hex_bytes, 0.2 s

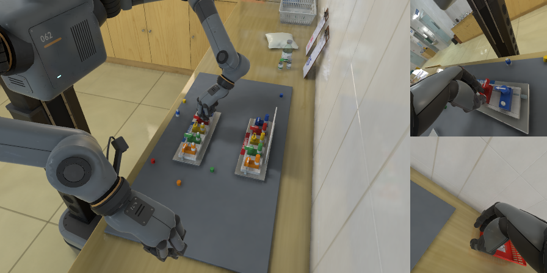R -81 504 247, 1 100 0, 93 -1 -37, 28, tips 17 24 123, 25 68 125, 6 69 124, -13 40 67. L 10 681 834, 0 100 0, 88 0 47, 3, tips 22 -39 123, 25 -61 125, 6 -56 123, -14 -43 57. Base. Camera 755, 0 69 72, 100 0 0

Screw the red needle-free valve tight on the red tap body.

800800800800800800B61800800800800800800800800800800800800800800800800800800F7683F8AC84080D7728278007C1819800800800800800800
